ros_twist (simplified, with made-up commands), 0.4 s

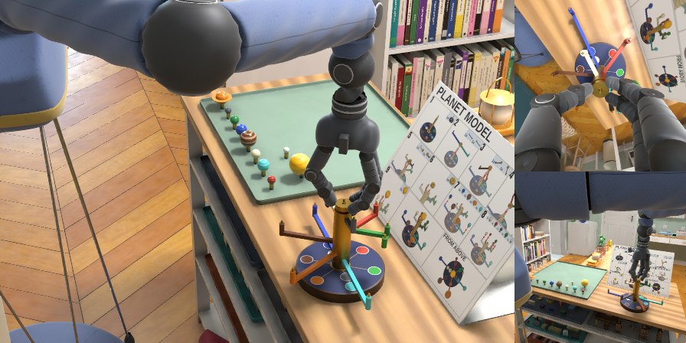R 657 -426 175, 0 -1 -100, 91 -42 0, 20, tips 0 -24 176, 15 17 178, -15 20 178. Base. Camera 273 -1669 1047, 15 83 -53, 98 -18 -1

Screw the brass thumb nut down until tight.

twist: {linear: {x: 0.000, y: 0.000, z: 0.000}, angular: {x: 0.00, y: 0.00, z: 0.00}}
gripper: {position: 0.028}
thumb: {thumb_x: 0.000, thumb_y: -0.029, thumb_z: 0.006}
index: {index_x: 0.000, index_y: 0.022, index_z: 0.004}
middle: {middle_x: 0.000, middle_y: 0.026, middle_z: 0.006}
cmd_vel: {linear: {x: 0.000, y: 0.000}, angular: {z: 0.000}}
